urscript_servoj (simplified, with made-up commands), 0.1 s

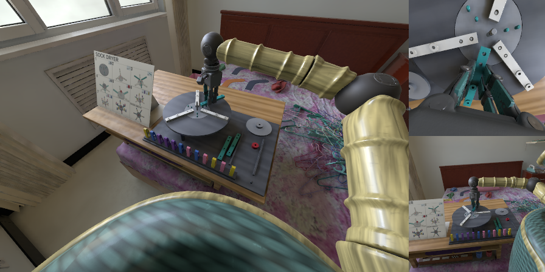R joints 99 7 93 90 99 94 -61, 673 222 124, 0 0 -100, 58 82 0, 17. Torso joints 478. Camera 122 29 523, 60 25 -76, 38 -93 0
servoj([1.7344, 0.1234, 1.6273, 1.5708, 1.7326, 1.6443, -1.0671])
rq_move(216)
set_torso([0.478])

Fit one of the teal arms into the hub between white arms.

servoj([1.7291, 0.1255, 1.6223, 1.5768, 1.7283, 1.6379, -1.0650])
rq_move(255)
